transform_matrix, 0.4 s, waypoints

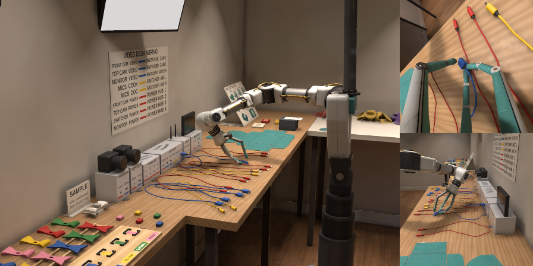R 510 -161 18, -54 -35 -77, 64 42 -64, 20, tips 0 -35 201, 6 3 200, -6 3 200. Base. Camera -154 2177 717, 35 -91 -22, -93 -36 0
matrix: -0.547 0.640 -0.539 0.510 0.837 0.419 -0.351 -0.161 0.001 -0.644 -0.765 0.018; gripper: 0.020; thumb: 0.000 -0.035 0.201; index: 0.006 0.003 0.200; middle: -0.006 0.003 0.200
base: 0.000 0.000 0.000

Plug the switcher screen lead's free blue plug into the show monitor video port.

matrix: -0.547 0.640 -0.540 0.510 0.837 0.419 -0.351 -0.160 0.002 -0.644 -0.765 0.018; gripper: 0.011; thumb: 0.000 -0.021 0.200; index: 0.006 0.004 0.200
